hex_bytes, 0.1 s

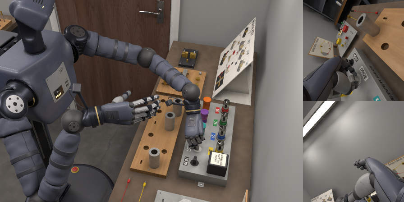R -32 685 782, 62 14 77, 77 -29 -57, 96, tips 15 -12 123, 21 106 124, 4 106 125, -13 107 122, -28 104 102. L 183 1051 895, 34 93 -9, 27 0 96, 5, tips 12 -32 124, 19 -59 124, 6 -46 62, -10 -43 55, -22 -42 50. Base. Camera 1072, 0 67 74, 100 0 0

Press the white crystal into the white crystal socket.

8008008008008008000008008008008008008008008008008008008008008008007F87FF7F4800800800E5B7FE8198027FD7EB7FF800800800800800800800800800800800800
